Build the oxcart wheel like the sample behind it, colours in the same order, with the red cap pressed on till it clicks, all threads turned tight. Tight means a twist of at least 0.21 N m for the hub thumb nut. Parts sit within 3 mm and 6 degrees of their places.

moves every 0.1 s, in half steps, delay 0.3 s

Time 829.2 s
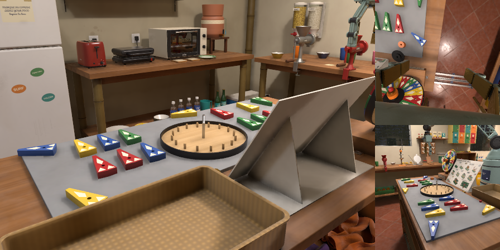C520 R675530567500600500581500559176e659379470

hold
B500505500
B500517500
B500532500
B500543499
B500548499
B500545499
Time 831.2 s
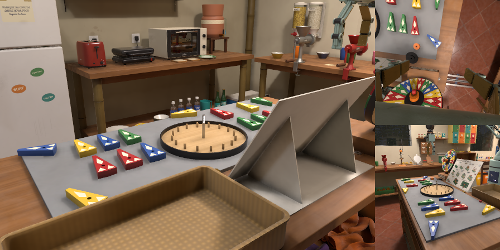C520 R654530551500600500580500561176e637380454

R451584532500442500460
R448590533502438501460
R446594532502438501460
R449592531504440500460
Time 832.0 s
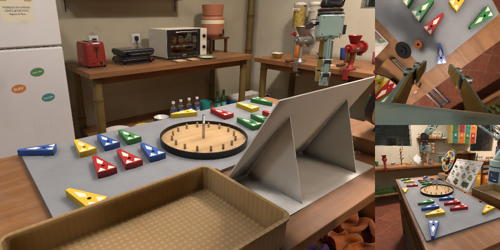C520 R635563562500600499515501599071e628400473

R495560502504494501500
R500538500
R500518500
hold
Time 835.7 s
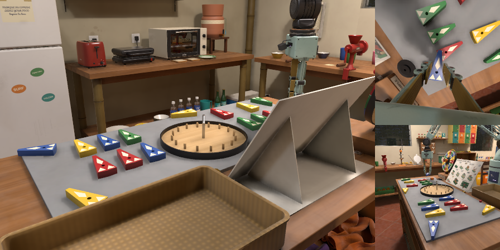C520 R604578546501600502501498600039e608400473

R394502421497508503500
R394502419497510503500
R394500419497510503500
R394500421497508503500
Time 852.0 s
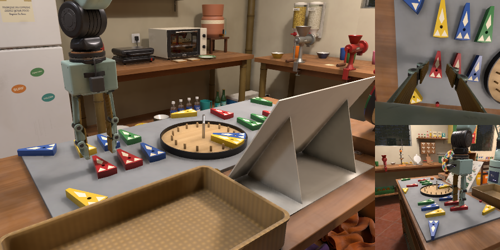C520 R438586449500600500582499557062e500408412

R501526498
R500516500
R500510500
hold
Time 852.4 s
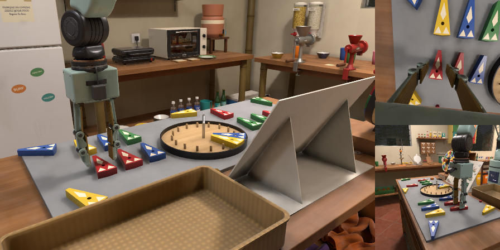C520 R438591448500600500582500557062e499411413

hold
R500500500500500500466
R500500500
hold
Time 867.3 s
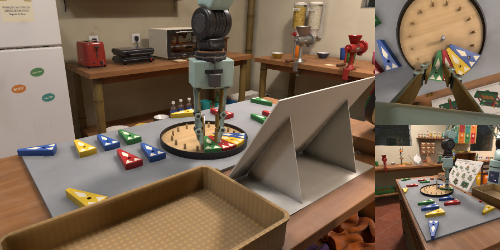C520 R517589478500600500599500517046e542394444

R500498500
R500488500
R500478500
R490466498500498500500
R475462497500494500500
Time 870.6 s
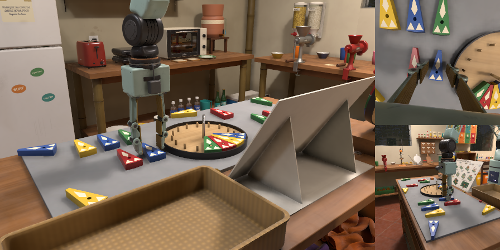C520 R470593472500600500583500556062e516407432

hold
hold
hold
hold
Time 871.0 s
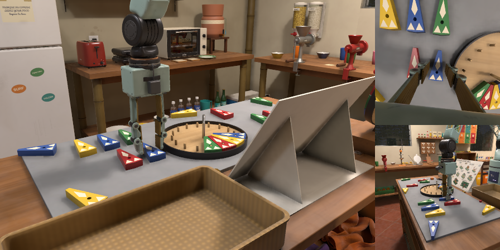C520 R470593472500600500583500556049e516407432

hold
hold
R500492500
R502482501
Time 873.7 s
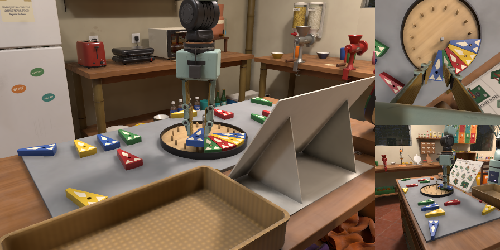C520 R509583478500600500598500478039e540391439

R497516501
R497516501
R500514500
R500514500
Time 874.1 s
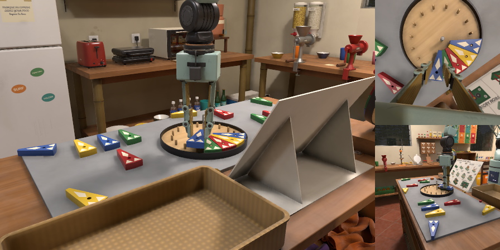C520 R509585478500600500598500479039e539393440

R500510500
R500506500
hold
hold
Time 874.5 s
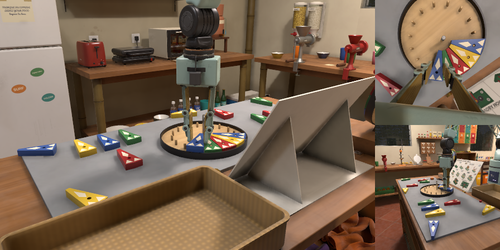C520 R509588478500600500598500479039e538395442

hold
R500500500500500500523
hold
hold
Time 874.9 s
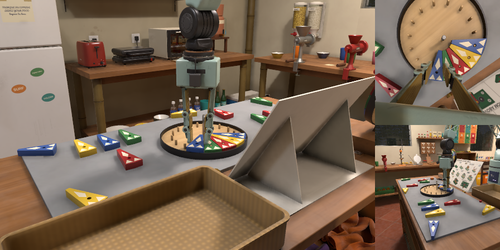C520 R509589478500600500598500479039e538396442

hold
R500498500
R500490500
R501480498
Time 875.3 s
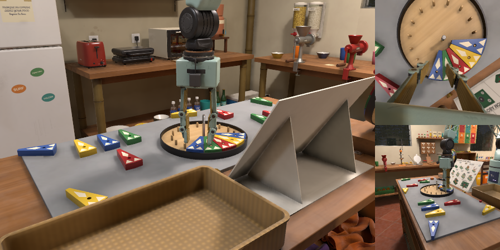C520 R509589478500600500598500479063e538396442

R494468493500496500500
R484460485500492500500
R465470464500482500500
R444488441500472500500
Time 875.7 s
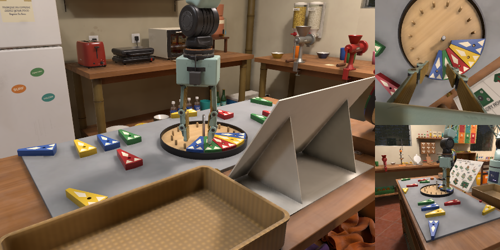C520 R509587478500600500598500479063e538394441

R425500423501464498500
R414500412500458500500
R412500409498456499500
R410500408497454501500
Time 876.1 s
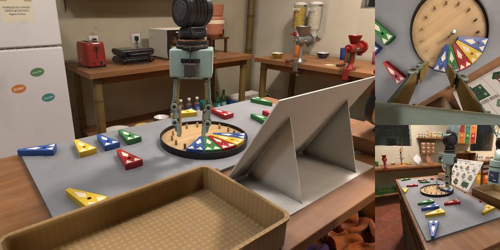C520 R502581470499600500600501492063e535389433

R409500405497454501500
R412500407497454501500
R410502408497454503500
R410502408497456503500
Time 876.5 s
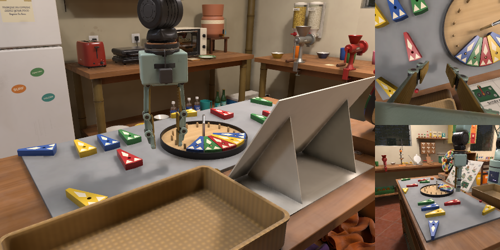C520 R483581451501600501597499525063e522390419

R410500408497456503500
R410500408497456503500
R414502412497456503500
R420504419497460503500
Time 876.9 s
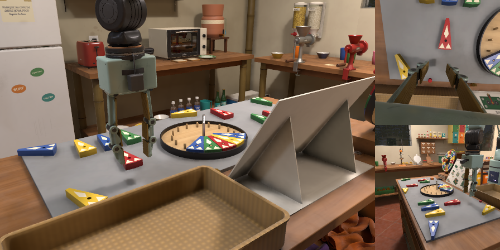C520 R463581431501600501583498556063e509392403

R438510439497470503500
R462518459497480503500
R481522482
R493516495499498504500
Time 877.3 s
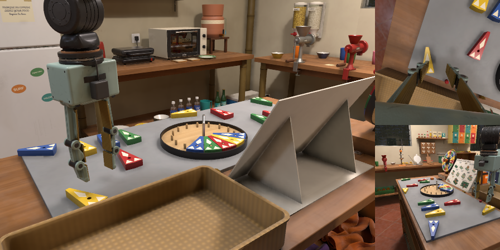C520 R445581411501600501560498580063e499395389

R497508501
hold
hold
hold
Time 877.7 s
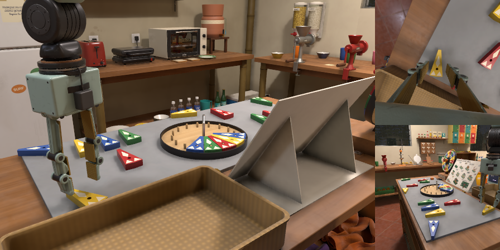C520 R439585406501600501552499585063e495399385

hold
hold
R500504500
R500508500
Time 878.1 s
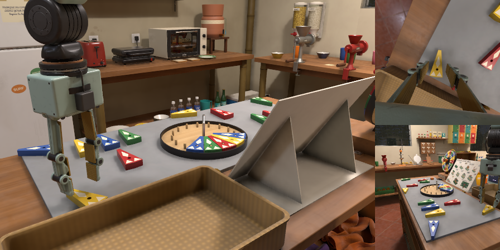C520 R439585406500600500553500585063e495399386

R500516500
R502524501
R502528501
R500526500
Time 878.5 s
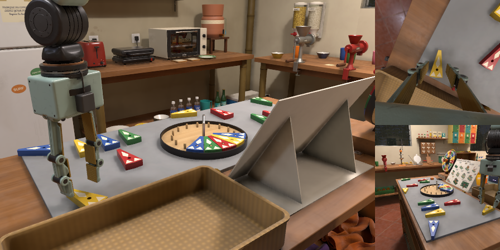C520 R439587406500600500553500585063e495399386

R500518500
R500510500
R500504500
hold
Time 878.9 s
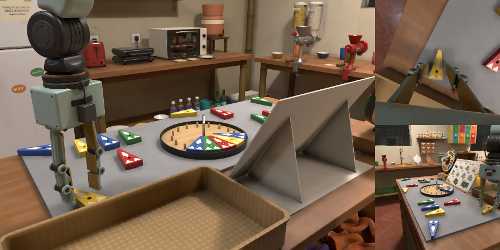C520 R439592406500600500553500585063e492403387

R500502500500500500465
R500500500
hold
hold
hold
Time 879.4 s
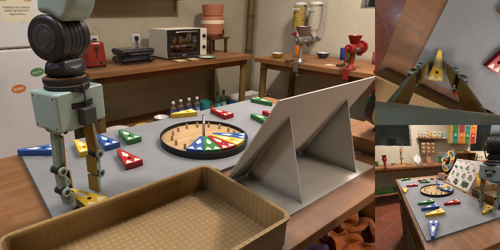C520 R439593406500600500553500585063e492404387

hold
hold
hold
R500492500
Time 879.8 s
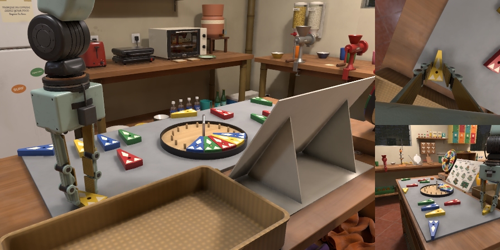C520 R439593406500600500553500585040e492404387

R502482501
R506458507500504500500
R513440516500510500500
R531436536498522499500
R548452558498536499500
R564474582499550497500
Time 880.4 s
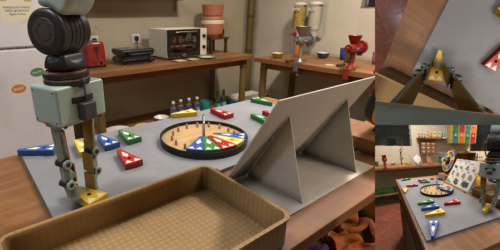C520 R440589406499600501554500584040e494401387

R575490592499556497500
R577500598501560498500
R579502598501560498500
R581500599501560496500
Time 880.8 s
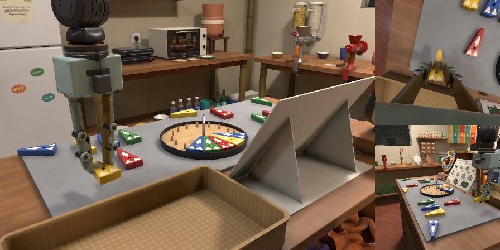C520 R450578418499600500574501568040e505392394

R581500599501560496500
R580500596503560497500
R582500597503560497500
R579500598503560497500
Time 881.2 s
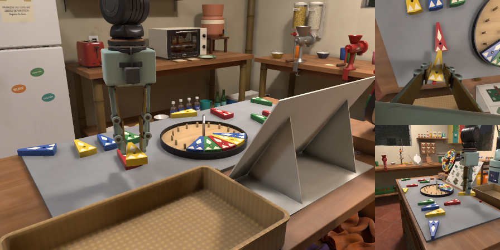C520 R467578440499600499596501528039e515390410

R579500598503560497500
R575500592503558497500
R568500583503552497500
R550500563503538497500
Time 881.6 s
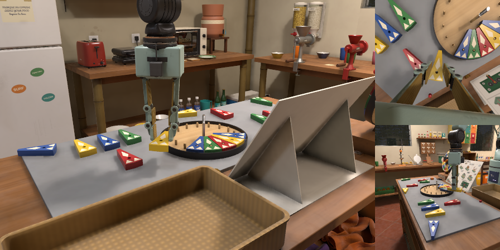C520 R484578461499600499598501483039e527390425

R533504541503524497500
R515514521503512497500
R503524508
R497524501
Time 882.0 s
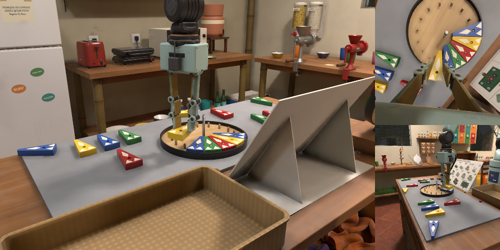C520 R499578479499600499585500447039e537390436

R498516499
hold
hold
R500500500
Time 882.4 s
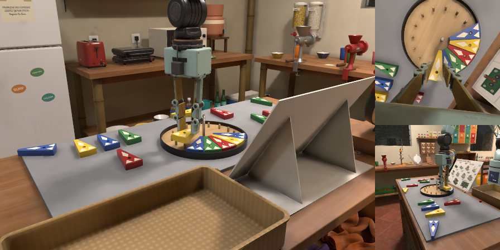C520 R501582481500600500582500443039e537394439

hold
hold
hold
R500500500
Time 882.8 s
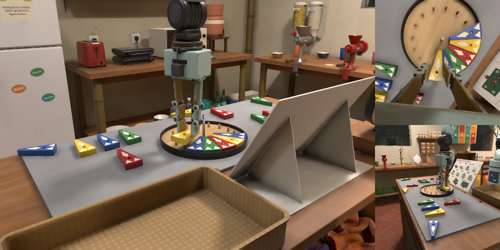C520 R501583481500600500582500443039e536394439

R500504500
R500508500500498500500
R500514500
R500516500
R500516500
R500516500
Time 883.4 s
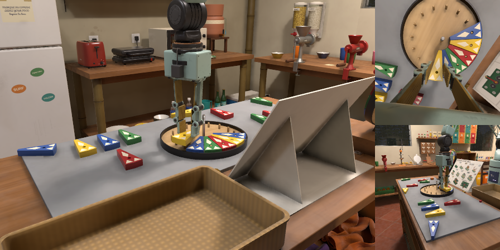C520 R501584481500600500582500443039e536395440

R500514500
R500510500
R500504500
hold
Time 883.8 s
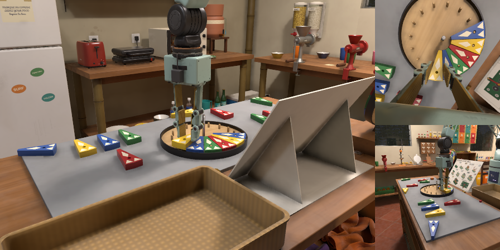C520 R501588481500600500582500443039e535397441

hold
R500500500499500502523
hold
R500500500500500500500
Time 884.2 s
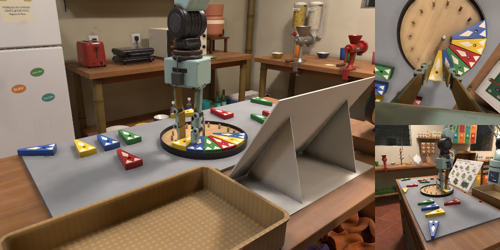C520 R501589481500600500582500443039e534398442

hold
hold
hold
R500494500
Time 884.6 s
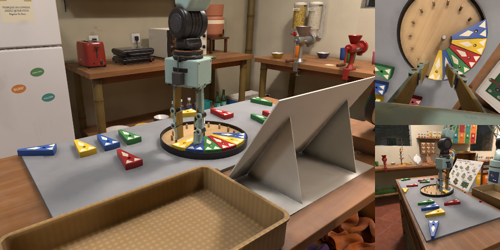C520 R501589481500600500583500444063e534398442

R500486500
R496472499500496500500
R489462496500492500500
R473466487500478500500
R448482475500460500500
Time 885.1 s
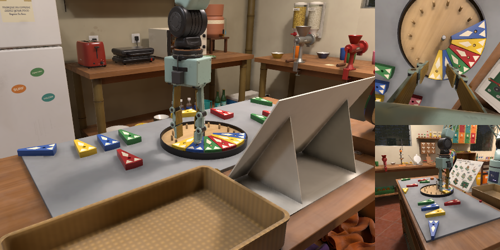C520 R501588481500600500583500443063e535397441

R423496465499444497500
R407500457499432497500
R397500455500424500500
R396500452499422502500
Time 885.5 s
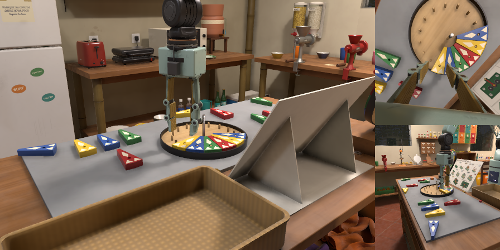C520 R494581479499600501591501459063e533393436

R400502454499424502500
R404502455499428504500
R420506462499440504500
R443516475499456504500
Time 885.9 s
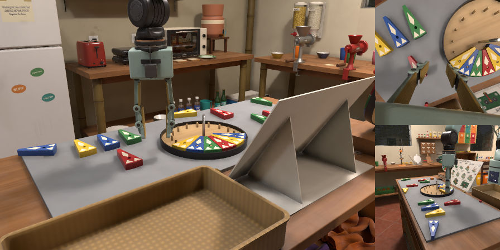C520 R473581469501600500599499513063e521397427

R467522487499476504500
R487518495500490504500
R498512499
R502506501
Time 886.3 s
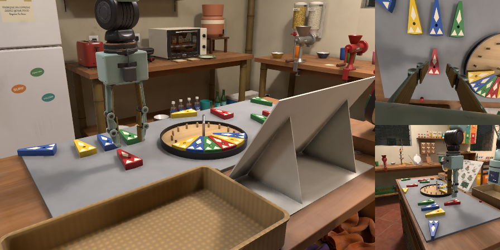C520 R456583461502600500583499556063e511402420

hold
hold
hold
R500504500
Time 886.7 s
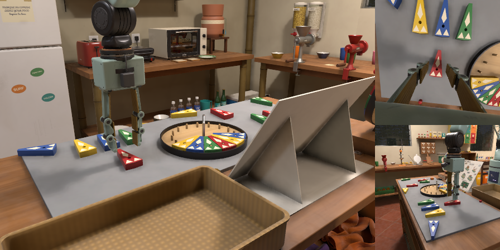C520 R454586460500600501580500559063e509404420

R500508500
R500516500
R500524500
R500528500
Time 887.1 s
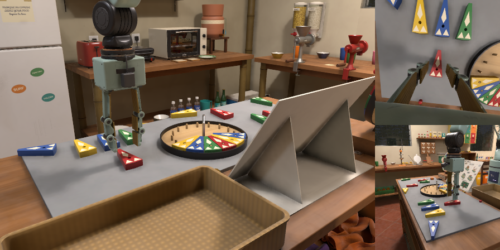C520 R454586460500600500581500559063e509404421

R500526500
R500518500500500500500
R500510500
R500504500
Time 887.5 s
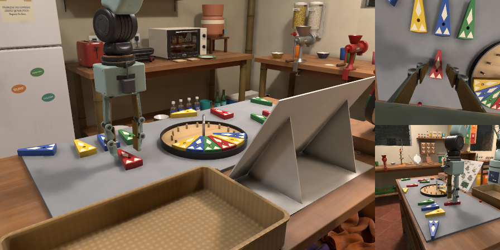C520 R454590460500600500581500559063e507407422

R500500500500500500465
hold
hold
hold
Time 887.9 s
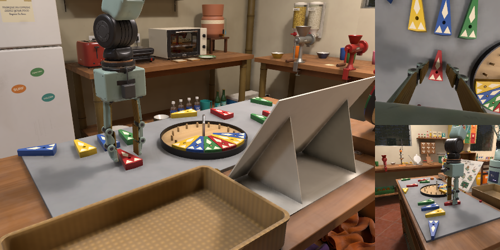C520 R454593460500600500581500559063e506409423

hold
hold
hold
hold
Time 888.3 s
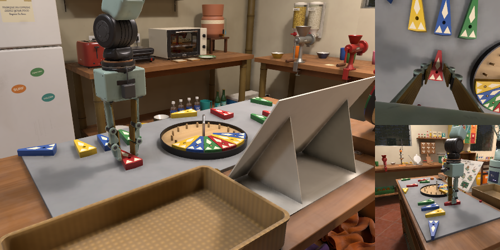C520 R454593460500600500581500559040e506409423

R500494500
R500482500
R504460501500504500500
R509444506500510500500
R522440515500526500500
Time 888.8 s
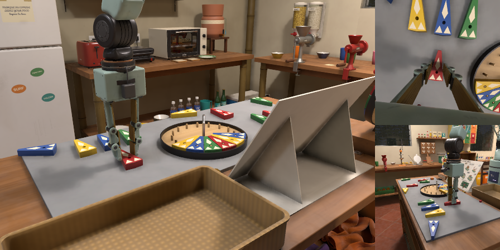C520 R454593460500600500581500559039e506409423

R536450523498542499500
R549470534498556499500
R559488541498566499500
R562498544498572499500
